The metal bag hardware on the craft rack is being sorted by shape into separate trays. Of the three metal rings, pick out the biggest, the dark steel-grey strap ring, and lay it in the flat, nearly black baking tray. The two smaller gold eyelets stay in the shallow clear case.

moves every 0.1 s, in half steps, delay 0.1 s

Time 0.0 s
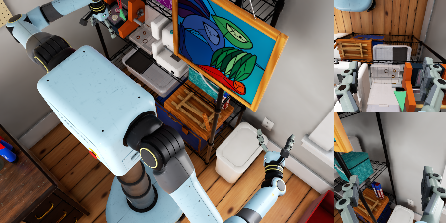C562 R594806379518511598597513481104e530767277 L413795509500600500426500567104e344747469

hold
R500504500 L500504500
R500516500e500516500 L500516500e500516500
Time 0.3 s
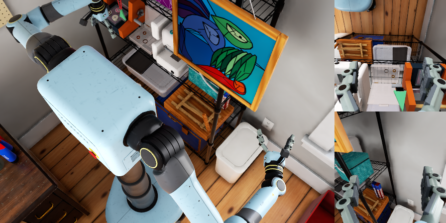C562 R594806380518511598597513481104e530767277 L413795509500600500426500567104e344747469

R500532500e502532499 L500532500e498532501
R500548500e500546500 L499548498e500546500
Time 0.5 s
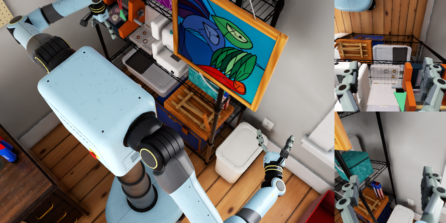C562 R594809380518511598597513481104e530768277 L413797509500600500426500567104e344748469

R500556500e496554506 L500556500e501554497
R500554500e496552506 L500554500e501552497
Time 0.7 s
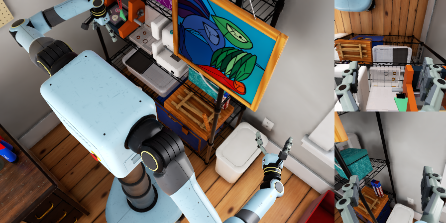C562 R594814380518511598597513481104e529773277 L413803509500600500426500567104e344753469

R500544500e500544500 L500544500e500544500
R500542500e502542499 L500542500e500542500
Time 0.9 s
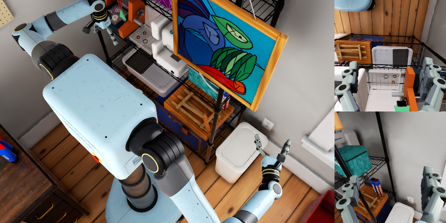C562 R594820380518511598597513481104e529779278 L413808509500600500426500567104e344758468

R499542498e502542499 L500542500e500542500
R500542500e502540499 L500542500e498540501
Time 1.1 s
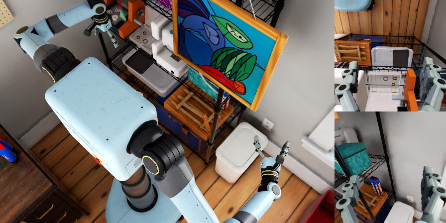C562 R594824379518511598597513481104e529783278 L413813509500600500426500567104e344763469

R500538500e503538497 L500536500e497534503
R500528500e506530492 L500528500e496526506
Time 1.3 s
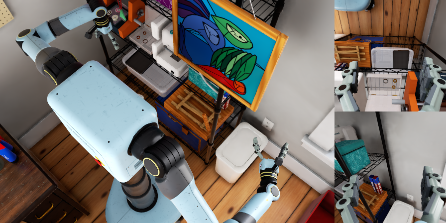C562 R594828379518511598597513481104e529788278 L413817509500600500426500567104e344767469

L500514500
hold
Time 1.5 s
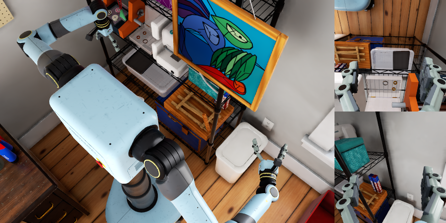C562 R594831380518510598597513481104e530791277 L413820509500600500426500567104e344770469

hold
hold
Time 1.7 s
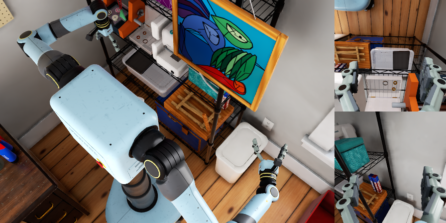C562 R594831380518511598597513481104e530791276 L413820509500600500426500567104e344770469

R500502500
L500502500500502500486
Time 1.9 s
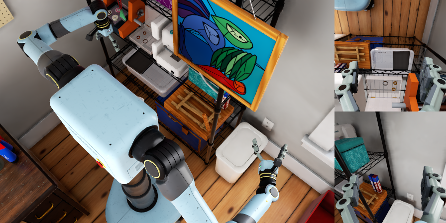C562 R594831380518511598597513481104e530791277 L413820509500600500426500567104e344771469

L511510509508512498500
L523520520515526495474
